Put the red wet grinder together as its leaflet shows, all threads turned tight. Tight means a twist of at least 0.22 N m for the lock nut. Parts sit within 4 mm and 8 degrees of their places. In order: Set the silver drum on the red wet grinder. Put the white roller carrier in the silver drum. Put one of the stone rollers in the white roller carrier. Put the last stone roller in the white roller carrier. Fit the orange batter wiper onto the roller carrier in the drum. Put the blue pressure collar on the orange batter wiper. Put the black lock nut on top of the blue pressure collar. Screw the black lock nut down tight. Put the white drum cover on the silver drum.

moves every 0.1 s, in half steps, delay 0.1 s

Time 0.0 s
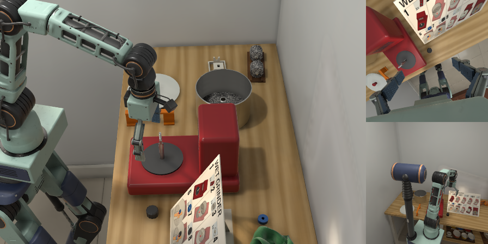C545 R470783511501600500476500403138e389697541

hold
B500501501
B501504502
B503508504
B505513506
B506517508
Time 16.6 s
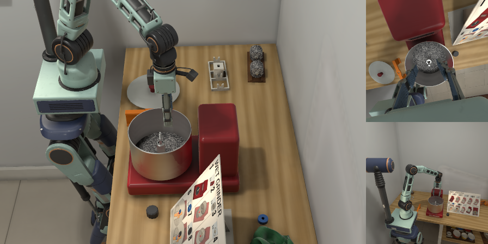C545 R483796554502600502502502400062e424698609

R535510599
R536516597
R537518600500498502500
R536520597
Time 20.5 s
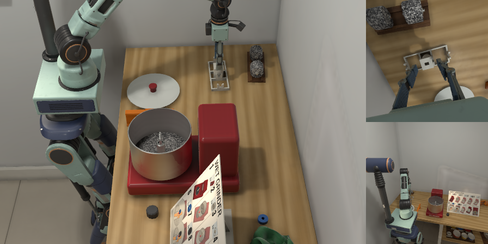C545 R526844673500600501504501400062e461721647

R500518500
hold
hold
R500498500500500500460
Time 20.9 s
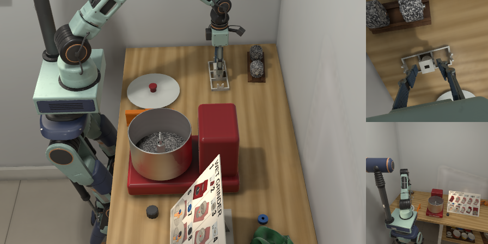C545 R526848673500600501505501400062e463723648

R500500500500500500460
R500500500500500500460
R500500500500500500460
R500500500500500500461
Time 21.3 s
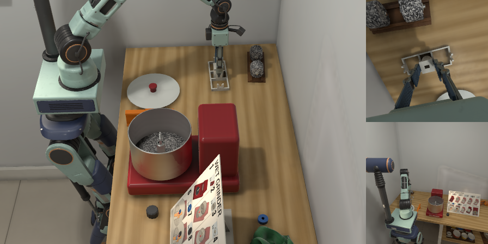C545 R526848673500600501505501400039e463723647

hold
hold
hold
R500476498
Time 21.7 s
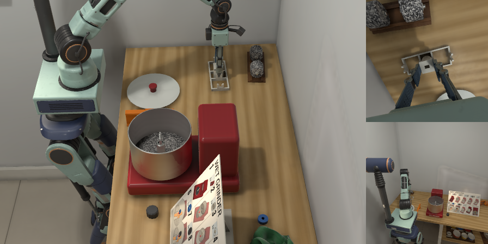C545 R526848673500600501505501400038e463723647

R497452495
R489428477
R478420455500502500500
R470420437
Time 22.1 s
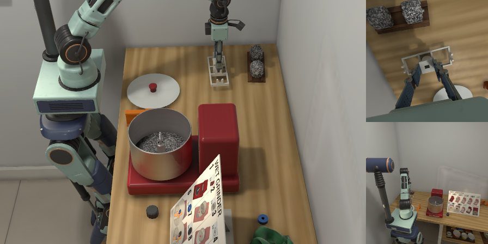C545 R525839671501600501506501400038e458718645

R465426425
R460436420
R459440416
R458444413
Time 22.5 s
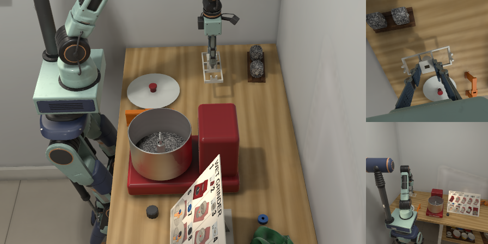C545 R518823656501600501505501400038e446707636

R458448411500502502500
R460450410
R460452410
R458452409
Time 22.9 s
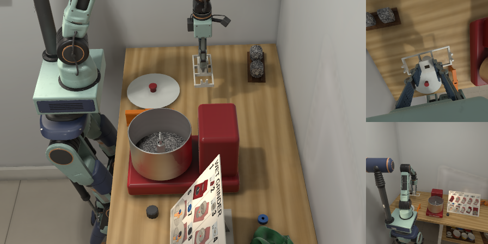C545 R509812637501600501504501400038e432700628

R457454407
R459454407
R461454408
R463456408498502501500
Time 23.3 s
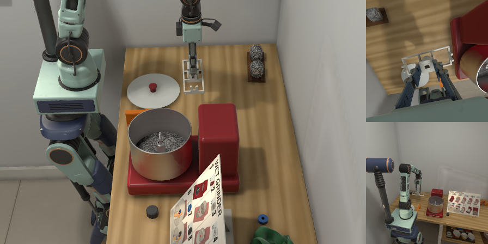C545 R500802617501600501504501400038e420696623

R461458406
R461458406
R461460406
R462464404
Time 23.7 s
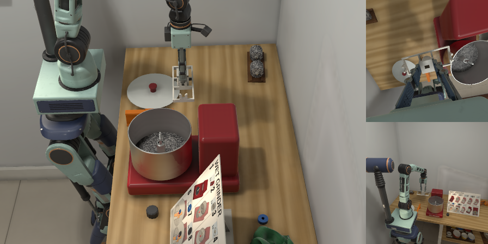C545 R492792596501600500503500400038e412694620

R462466402500502500500
R462472402
R461480400
R461496398
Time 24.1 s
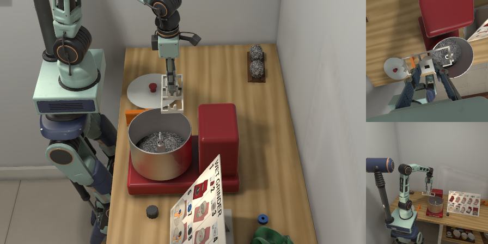C545 R484785575501600501502501400038e410694618

R464514403
R472538421
R479552443
R489550470
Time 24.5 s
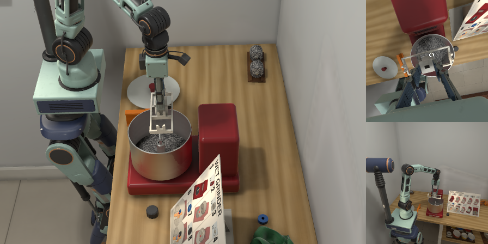C545 R476788555501600501502501400038e416695614

R498536491
R500520502
hold
hold
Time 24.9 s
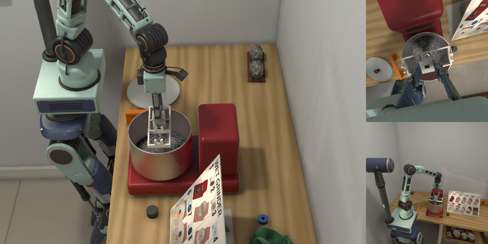C545 R475796551501600501502500400038e419696612

hold
R502516500
R502536500498502500500
R502552500
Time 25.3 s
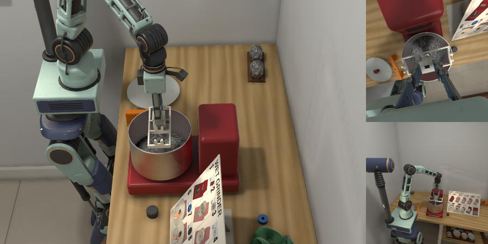C545 R475797552501600500502500400038e420696612

R500556500
R498552500
R500540500
R500528500
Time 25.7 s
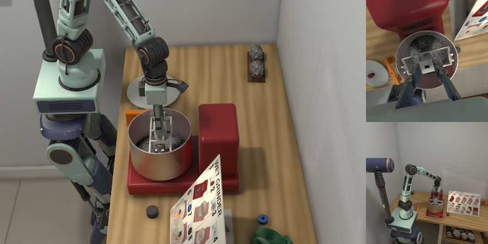C545 R475809552501600500501500400038e424698610

R500524500
R500528500
R500534500
R500542500
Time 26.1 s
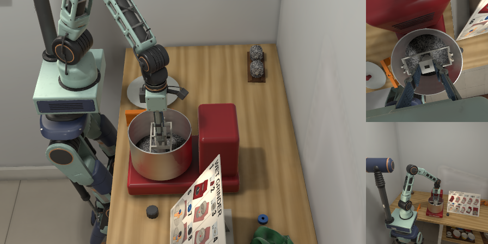C545 R475815552501600500501500400038e427699608

R500544500
R500538500
R500526500
R500512500
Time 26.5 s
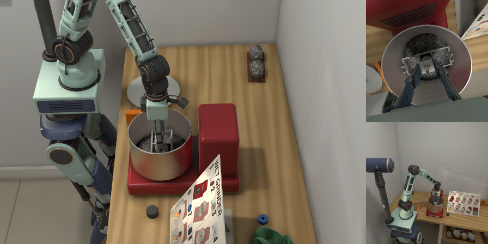C545 R475824552501600500501500400038e431701606

hold
hold
R500500500500500500514
hold
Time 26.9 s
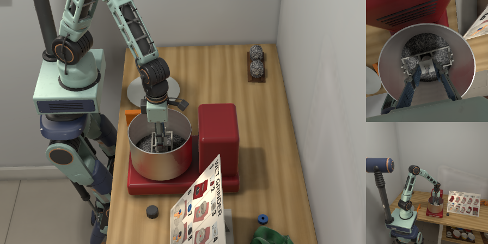C545 R475826552501600500501500400038e432701605

hold
hold
hold
hold
R500488500
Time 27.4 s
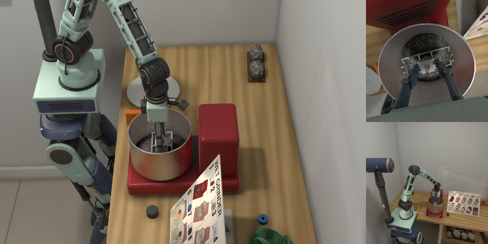C545 R475826552501600500501500400052e432701605

R500466500
R504440507500494500523
R513420522500486502500
R528418544498480501500
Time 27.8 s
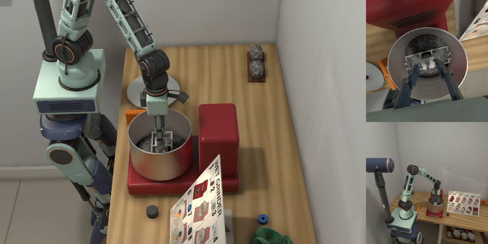C545 R476817553501600500504500400054e428699608

R541434568498478500500
R549456584498476500500
R554474590498474500500
R558486592498472500500
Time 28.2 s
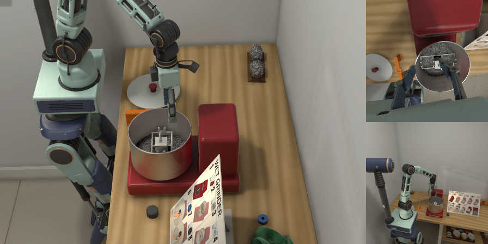C545 R485804568501600497521497402075e420696614

R561494595498470500500
R561500595498470500500
R559506593498470500500
R560510591499468498500
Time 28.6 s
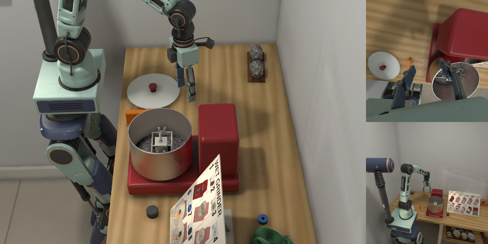C545 R497803588502600495542495410075e421696618

R560512591499468498500
R560512591499468498500
R562514591499466496500
R562516591499466496500
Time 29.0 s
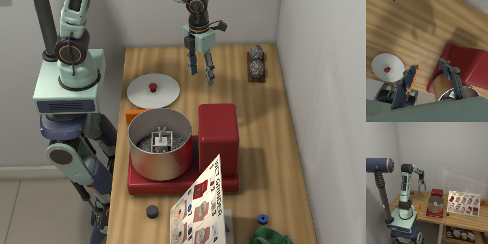C545 R510805608504600494563493423075e428698621

R564518592499466496500
R563520588499468496500
R563520586499466496500
R563522588499466496500
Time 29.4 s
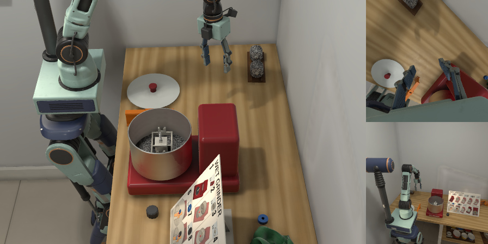C545 R524809628508600494580490441075e438702626

R563524588499468496500
R563528586499470496500e553536536
R565530586499470496500
R564534584499470494500
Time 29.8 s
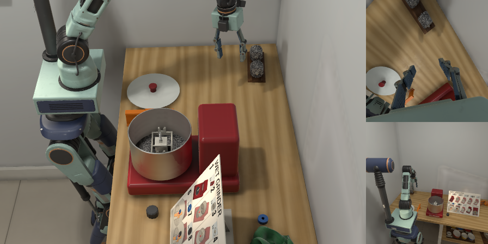C545 R537815647511599495592488462075e450709632

R564538582499472494500
R563542577499474496500
R564550574501474496500
R558560564501476496500
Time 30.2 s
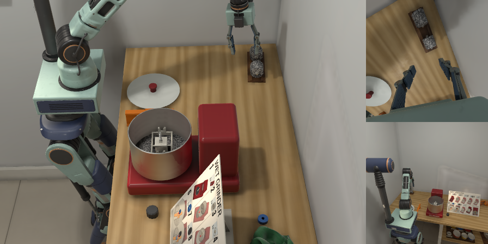C545 R551823665514599497597485482075e462720639

R550568549501480496500
R536564531501486496500
R521554514501492496500
R510532500501496496500
